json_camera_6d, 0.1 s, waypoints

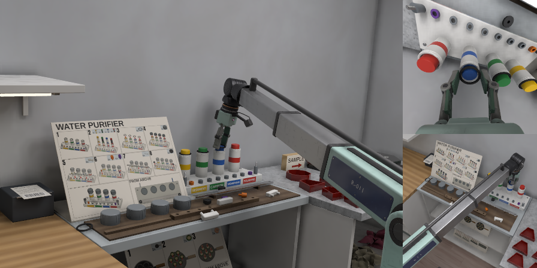R 74 39 1818, -24 93 27, -50 12 -86, 45. Base. Camera 495, 6 -98 -17
{"arm": {"position": [0.074, 0.039, 1.818], "rotation": [0.830, 0.340, -0.443, -0.504, 0.117, -0.855], "gripper": 0.045}, "base": [0.000, 0.000, 0.000]}

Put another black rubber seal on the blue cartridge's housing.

{"arm": {"position": [0.071, 0.042, 1.820], "rotation": [0.857, 0.189, -0.480, -0.505, 0.116, -0.855], "gripper": 0.045}, "base": [-0.001, 0.000, 0.000]}
